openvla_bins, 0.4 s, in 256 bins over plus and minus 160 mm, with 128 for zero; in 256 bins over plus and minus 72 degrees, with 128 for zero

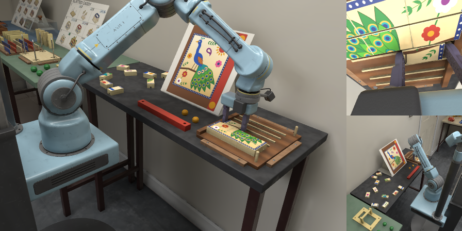R 207 34 868, -5 89 46, -68 -36 64, 58. Base. Camera 443, 4 -89 -45

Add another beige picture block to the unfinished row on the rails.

128 122 125 128 128 128 205 128 128 128
